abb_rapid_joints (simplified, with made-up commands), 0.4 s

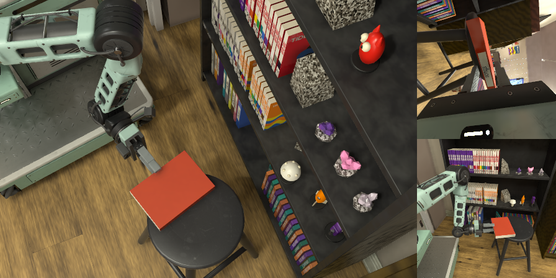R joints -61 75 -3 126 53 -99 -71, 598 156 386, 99 13 -3, 3 0 100, 35. Torso joints 239. Camera 1037 38 1610, -33 21 -92, 52 85 0
MoveAbsJ [-61.1,74.8,-3.2,126.3,53.1,-98.8,-71.3], v10, fine, tool0;
g_MoveTo 35.4;
Set_torso [238.8];

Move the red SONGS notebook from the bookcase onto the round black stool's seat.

MoveAbsJ [-60.6,68.0,-1.7,131.9,51.5,-92.5,-73.4], v80, fine, tool0;
